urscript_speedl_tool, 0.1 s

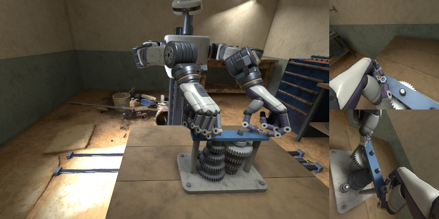R 95 230 327, -15 98 -14, 66 0 -75, 13, tips 17 27 106, 17 67 108, 6 43 71, -10 40 61, -22 40 55. L 273 231 337, -21 93 -30, -82 0 57, 13, tips 18 -27 107, 17 -67 108, 6 -43 74, -10 -41 65, -22 -40 58. Base. Camera 386, 1 43 90, 100 -3 0

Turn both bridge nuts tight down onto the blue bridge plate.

speedl(in_tool([-0.002, 0.000, 0.008, -0.08, -0.09, -0.20]), a=5) # right
rq_move(220) # right
set_thumb([0.000, 0.000, 0.000]) # right
set_index([0.000, 0.000, 0.000]) # right
set_middle([0.000, 0.000, 0.000]) # right
set_ring([0.000, 0.005, 0.016]) # right
set_little([-0.007, 0.010, -0.002]) # right
speedl(in_tool([-0.004, 0.005, -0.006, 0.15, 0.01, -0.26]), a=5) # left
rq_move(220) # left
set_thumb([0.000, 0.000, 0.000]) # left
set_index([0.000, 0.000, 0.000]) # left
set_middle([0.000, 0.000, 0.000]) # left
set_ring([0.000, 0.010, 0.007]) # left
set_little([0.000, 0.000, 0.000]) # left
set_base([0.000, 0.000, 0.00])
